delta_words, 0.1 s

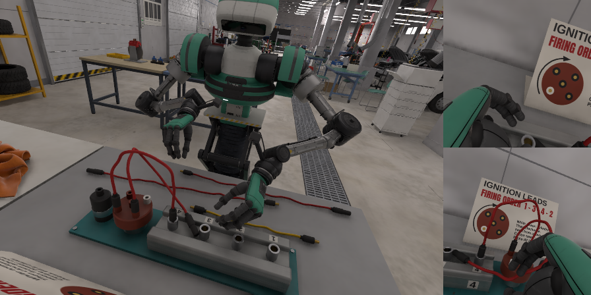R -88 347 563, 11 85 -51, -51 -39 -76, 23, tips 15 28 124, 24 66 125, 6 66 126, -10 41 66, -22 39 60. L 43 395 382, -79 60 -14, -17 0 99, 32, tips 15 -23 125, 24 -70 125, 6 -70 125, -10 -40 66, -22 -39 60. Base. Camera 523, 6 48 88, 99 -11 0

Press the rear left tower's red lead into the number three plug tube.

R right 8 down 7 near 9 tipnear 1 cw 3 tipleft 9 close 1t500500500i500500500r500500500l500500500 L right 0 close 1t500500499i500500500m500500500r500501500l500500500
